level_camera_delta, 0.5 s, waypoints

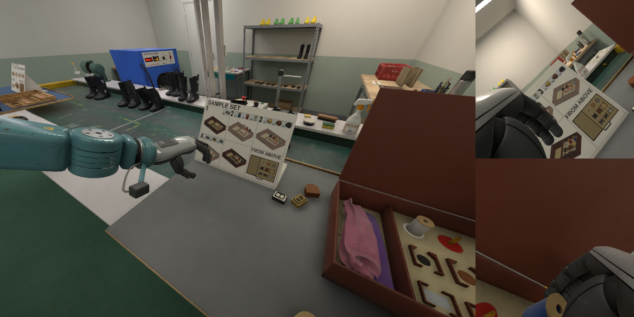R 608 337 185, 14 99 -5, 79 -8 61, 25, tips 15 28 124, 21 67 125, 4 69 125. L -108 286 340, 28 91 31, -62 42 -66, 41, tips 15 -19 124, 21 -75 125, 4 -75 125. Base. Head 0 37. Camera 490, 0 60 80, 100 0 0

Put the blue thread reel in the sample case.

R546510491501505500486t501515496i499491498m500495498 L500500500500500500501t500499500i500501500m500500500 B500500500 E500500
